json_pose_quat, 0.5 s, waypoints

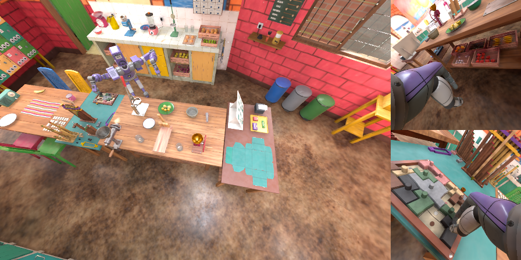R 106 -522 802, -4 1 -100, 84 -55 -4, 3, tips 15 33 124, 16 57 126, 7 45 63, -10 43 56. L 391 367 872, 0 0 -100, -100 2 0, 14, tips 15 -26 125, 15 -67 125, 6 -43 75, -10 -40 66. Base. Camera 2127 -124 2298, -38 26 -89, 58 82 -1
{"right": {"position": [0.106, -0.522, 0.802], "rotation": [0.013, -0.880, -0.475, 0.016], "gripper": 0.003, "thumb": [0.015, 0.033, 0.124], "index": [0.016, 0.057, 0.126], "middle": [0.007, 0.045, 0.063], "ring": [-0.010, 0.043, 0.056]}, "left": {"position": [0.391, 0.367, 0.872], "rotation": [0.001, 0.700, -0.714, 0.000], "gripper": 0.014, "thumb": [0.015, -0.026, 0.125], "index": [0.015, -0.067, 0.125], "middle": [0.006, -0.043, 0.075], "ring": [-0.010, -0.040, 0.066]}, "base": [0.000, 0.000, 0.000]}

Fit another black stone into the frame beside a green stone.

{"right": {"rotation": [0.014, -0.879, -0.475, 0.017], "gripper": 0.008, "thumb": [0.015, 0.030, 0.125], "index": [0.016, 0.060, 0.126], "middle": [0.007, 0.045, 0.062]}, "left": {"position": [0.391, 0.367, 0.871], "gripper": 0.015, "thumb": [0.014, -0.026, 0.124], "index": [0.015, -0.068, 0.125], "ring": [-0.010, -0.040, 0.067]}}
